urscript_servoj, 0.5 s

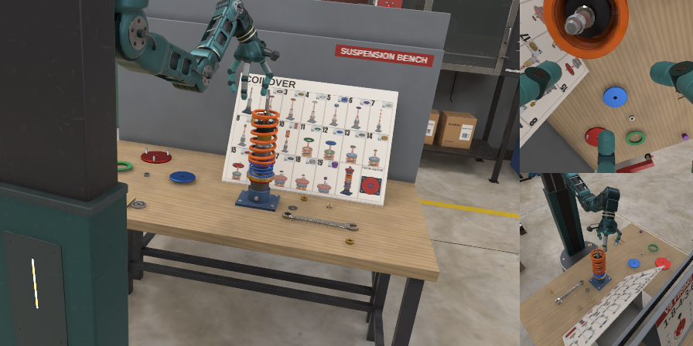R joints 3 62 69 -29 -101 -147, 659 -84 356, -2 -1 -100, -64 77 1, 88, tips 0 -53 153, 45 26 153, -45 26 153. Torso joints 655. Base. Camera -758 -543 692, 89 25 -37, 30 -95 9
servoj([0.0516, 1.0880, 1.1991, -0.5065, -1.7584, -2.5595])
rq_move(104)
set_thumb([0.000, -0.053, 0.153])
set_index([0.045, 0.026, 0.153])
set_middle([-0.045, 0.026, 0.153])
set_torso([0.655])
set_base([0.000, 0.000, 0.0000])

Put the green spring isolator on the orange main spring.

servoj([-0.1161, 0.9196, 1.2079, -0.4094, -1.5532, -2.6387])
rq_move(86)
set_thumb([0.000, -0.058, 0.152])
set_index([0.050, 0.028, 0.153])
set_middle([-0.050, 0.028, 0.153])
set_base([0.000, 0.000, 0.0004])
